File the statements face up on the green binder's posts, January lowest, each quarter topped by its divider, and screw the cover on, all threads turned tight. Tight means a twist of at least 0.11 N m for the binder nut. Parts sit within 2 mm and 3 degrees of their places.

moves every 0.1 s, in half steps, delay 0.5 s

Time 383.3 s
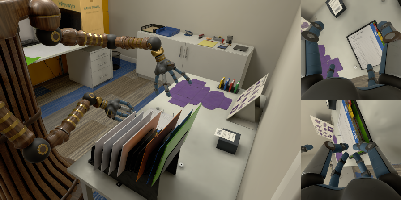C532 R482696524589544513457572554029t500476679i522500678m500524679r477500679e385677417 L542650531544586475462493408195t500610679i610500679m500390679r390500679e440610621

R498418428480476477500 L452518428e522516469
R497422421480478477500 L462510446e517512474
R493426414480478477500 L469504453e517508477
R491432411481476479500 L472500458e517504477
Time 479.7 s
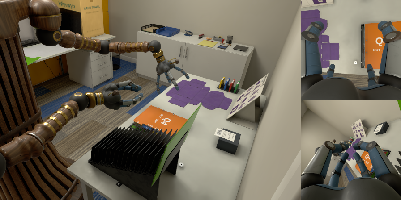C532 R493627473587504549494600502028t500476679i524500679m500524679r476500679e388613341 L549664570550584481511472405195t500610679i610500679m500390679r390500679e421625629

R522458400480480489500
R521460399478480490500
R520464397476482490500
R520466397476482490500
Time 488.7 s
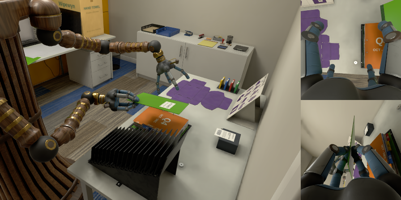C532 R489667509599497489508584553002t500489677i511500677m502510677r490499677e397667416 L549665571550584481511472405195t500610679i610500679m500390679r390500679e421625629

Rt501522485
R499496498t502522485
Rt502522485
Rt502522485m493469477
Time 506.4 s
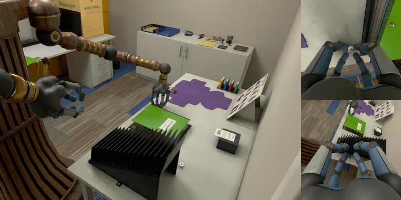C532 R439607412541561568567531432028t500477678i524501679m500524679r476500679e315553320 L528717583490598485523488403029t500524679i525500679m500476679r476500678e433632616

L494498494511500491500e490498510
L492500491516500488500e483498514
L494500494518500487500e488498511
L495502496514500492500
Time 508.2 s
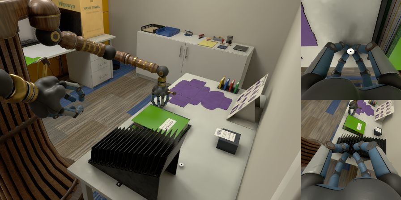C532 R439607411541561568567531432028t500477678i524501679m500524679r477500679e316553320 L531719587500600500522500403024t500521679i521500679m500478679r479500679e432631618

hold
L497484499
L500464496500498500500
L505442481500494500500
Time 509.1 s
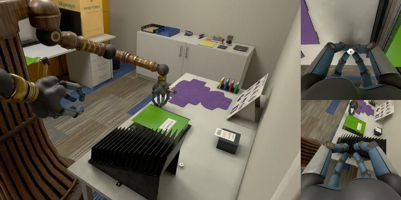C532 R439607412541561568567531432028t500477678i524501679m500524679r477500679e316553320 L531713586500600500525500403021t500520678i520500678m500480678r480500679e432629619

L483492422498488501500e519512473
L481504446498492501500e511514480
L485506474
L493502492
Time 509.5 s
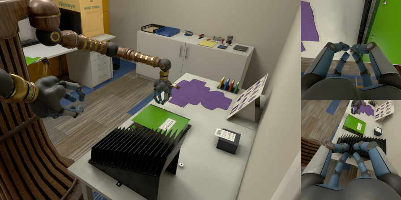C532 R439607411541561568567531432028t500477678i524501679m500524679r477500679e316553320 L532700570501600500536500407021t500520678i520500678m500480678r480500679e438625616

hold
hold
hold
hold
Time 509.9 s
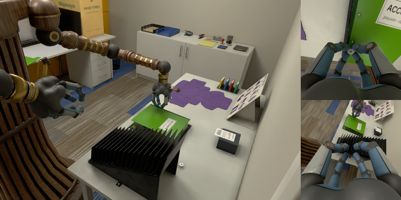C532 R439607411541561568567531432028t500477678i524501679m500524679r476500679e316552320 L529700557500600500542500409021t500520678i520500678m500480678r480500679e440627613

L509500495
L518502492i494500497
L523504492
L521504493
L512504493
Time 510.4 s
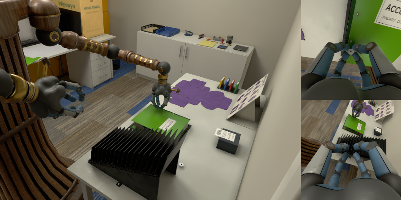C532 R439607411541561568567531432028t500477678i524501679m500524679r477500679e315552320 L529700557500600500542500409021t500520678i520500678m500480678r480500679e440628612

L505504497
L502504499
L500504500
hold
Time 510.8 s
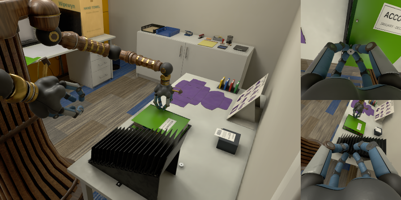C532 R439607411541561568567531432028t500477678i524501679m500524679r477500679e315552320 L534701555500600500542500409021t500520678i520500678m500480678r480500679e444627608

L497500499
hold
hold
L498500501t500493497i492501497m501510495r510499495
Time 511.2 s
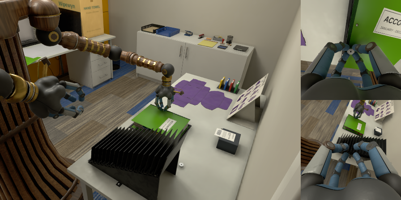C532 R439607411541561568567531432028t500477678i524501679m500524679r477500679e315552320 L535703555500600500542500409021t500520678i520500678m500480678r480500679e445628607

L498502501500506500500t500492495i490501495m501512493r513499493
L498500501500540500500t500491495m501513493e510484501
L498498501502578499500
L498498501502594499500t500492496i490500495e511474503
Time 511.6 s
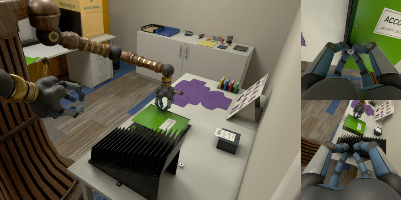C532 R439607411541561568567531432028t500477678i524501679m500524679r477500679e315552320 L535703555500600500542500409021t500520678i520500678m500480678r480500679e444628607

L498496501500596500500
L498498501498596501500e511474503
L498498501498596501500
L498496501500596500500e508476502
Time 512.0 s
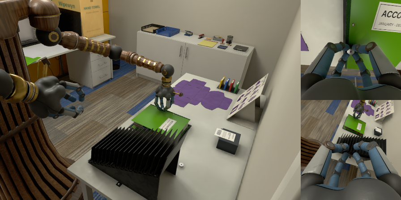C532 R439607411541561568567531432028t500477678i524501679m500524679r477500679e315553320 L535703555500600500513500401020t500519678i520500678m500480678r480500678e445625608

L500496500500596500500
L500498500500596500500i490503495r512498494e510482497
L500498500500596500500
L498496501500596500500e513468499
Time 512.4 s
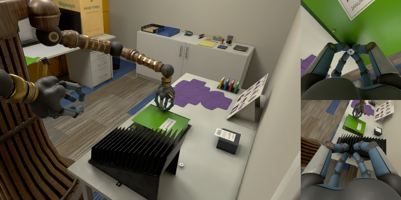C532 R439607411541561568567531432028t500477678i524501679m500524679r477500679e315553320 L535703555500600500443500418019t500519678i520499678m500481678r481501678e447620610

L498496501500596500500e517464497
L500498500500596500500
L498498501500596500500e508480498
L498496501499596498500
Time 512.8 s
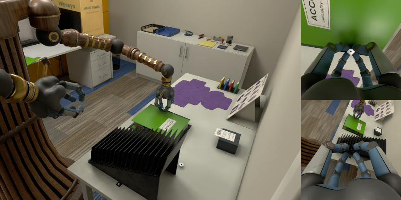C532 R439607411541561568567531432028t500477678i524501679m500524679r477500679e315553320 L535704555500600500403500477019t500519678i519500678m500481678r481501678e448616611

L498496501500596500500
L498498501500596500500e509490492
L498498501500596500500
L498496501500596500500e511488491
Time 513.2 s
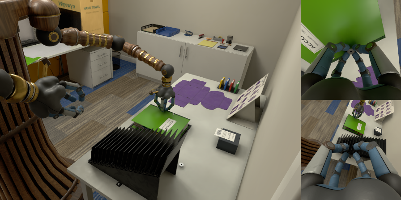C532 R439607411541561568567531432028t500477678i524501679m500524679r477500679e315553320 L535704555500600500412500548019t500519678i520500678m500481678r481501678e450609611

L498496501500596500500
L498498501500596500500e508490493
L497498499499596498500
L497496499501596497500e509488495
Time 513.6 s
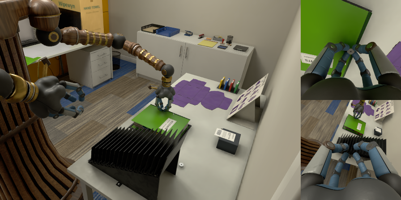C532 R439607411541561568567531432028t500477678i524501679m500524679r477500679e315552320 L535704555500600500467500594019t500519678i520500678m500481678r481500678e450607611

L498496501502596499500
L498498501500596500500e509490492
L498498501500596500500
L498496501500596500500
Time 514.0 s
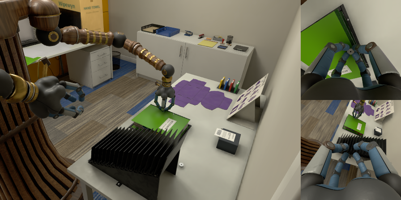C532 R439607411541561568567531432028t500477678i524501679m500524679r476500679e315552320 L535704555500600500539501592019t500519678i520500678m500481678r481500678e451605611

L498496501500596500500e508492493
L498498501500596500500
L498498501500598500500e504490495
L498498501500586500500t501495497i493501496m501508496r507498496
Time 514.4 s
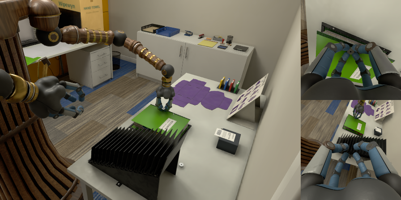C532 R439607411541561568567531432028t500477678i524501679m500524679r477500679e315553320 L535704555500600500591500542019t500519678i520500678m500481678r481500678e452602611

L498498501500548500500t500499499i498500499m500502499r502500499
L498498501499514498500t500501500i501500500m500499500r499500500
L498498501499502498500t500501500i502500500m500499500r499500500
L498498501500488500500t500502500i502500500m500498500r498500500
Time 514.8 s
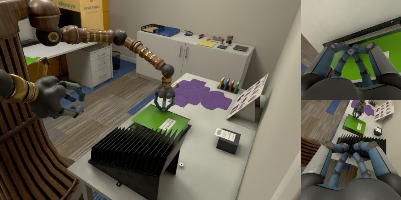C532 R439607411541561568567531432028t500477678i524501679m500524679r477500679e315553320 L535704555500600500595500470019t500519678i519500678m500481678r481500678e453600611

L498498501500452500500t500502500i503500500m500497500
L499498498500420500500t500505500i505500500m500495500r495500500e505506493
L497498499500408500500t500505500m500495500r494500499
L498498501500408500500r496500500e505508493
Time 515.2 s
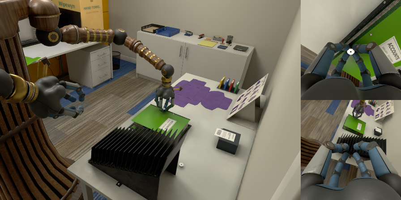C532 R439607411541561568567531432028t500477678i524501679m500524679r477500679e315553320 L535704555500600500587500450022t500521678i521500678m500479678r479501679e452600611

L498498501500408500500i502500501m500498501e494536497
L497498499500406500500t500501501e488560495
L497500499500406500500
L498498501500406500500
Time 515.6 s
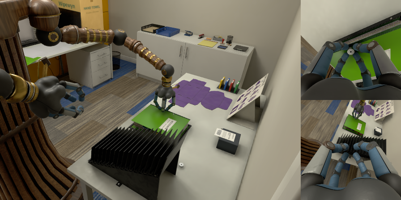C532 R439607411541561568567531432028t500477678i524501679m500524679r477500679e315553320 L535703555500600500600500499031t500525678i525500678m500475678r475500678e452601611

L497498499500406500500e500514496
L497498499500406500500
L497498499500408500500
L497498499500408500500
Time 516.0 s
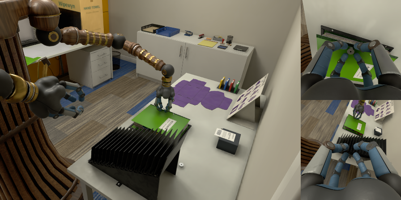C532 R439607411541561568567531432028t500477678i524501679m500524679r477500679e315552320 L535703555500600500576500565035t500527679i527500679m500473679r473500678e450609611

L497498499500406500500e502514492
L497500499500406500500
L498498501500408500500
L497498499500406500500e501520490
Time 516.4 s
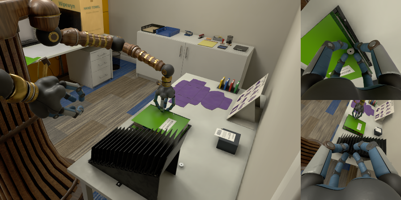C532 R439607411541561568567531432028t500477678i524501679m500524679r477500679e315553320 L535703555500600499515501599035t500527679i527500679m500473679r473500678e448613611

L499498498500404500500
L497498499500404500500
L498498501500404500500e499520489
L497500499500402500500
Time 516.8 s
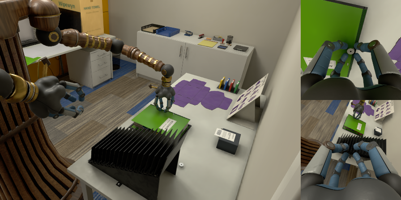C532 R439607411541561568567531432028t500477678i524501679m500524679r476500679e315553320 L535704555500600499447501585035t500527679i527500679m500473679r473500678e447618611

L498498501500402500500e501524486
L497500499500402500500
L498496501500402500500e498522488
L497498499500402500500
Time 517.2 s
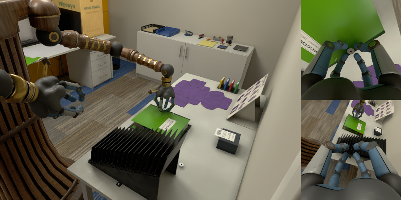C532 R439607411541561568567531432028t500477678i524501679m500524679r477500679e315553320 L535704555500600500404500527035t500527679i527500679m500473679r473500678e446622610

L498498501502402499500e498524485
L497500499500404500500
L497498499500404500500e497526483
L497498499500402500500
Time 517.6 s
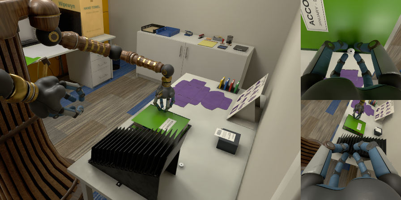C532 R439607411541561568567531432028t500477678i524501679m500524679r477500679e315552320 L535704555500600500411500454035t500527679i527500679m500473679r473500678e444628608

L500498500502402499500t500497500i497500500m500502500r501500501e496528481
L497500499502402499500t500494500i495500500m500505500r504500501
L497498499502404499500i494500500m500505500r505500500e495526480
L497498499500432500500t500494500i494500500m500506500r506500500
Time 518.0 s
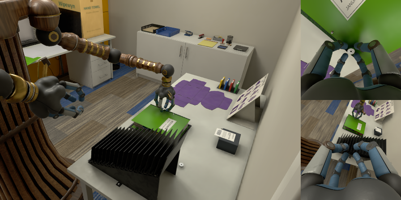C532 R439607411541561568567531432028t500477678i524501679m500524679r477500679e315552320 L535704555500600500466500406035t500527679i527500679m500473679r473500678e443634605

L498498501500472500500t500494500i494500500m500506500r506500500
Lt500497500i497500500m500506500r506500500
Lt500497499i497500499m500503499r503500499
L498500501t500494496i492500495m500507495r507500495
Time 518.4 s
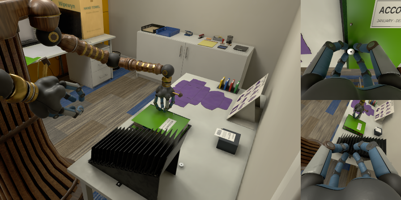C532 R439607411541561568567531432028t500477678i524501679m500524679r477500679e315553320 L535703555500600500539500408027t500522679i523500679m500476679r476500679e441640601

Lt500490495i487500493m500512493r512499493
hold
Lt500492496i489500495m501510495r510500495
L498498501500512500500
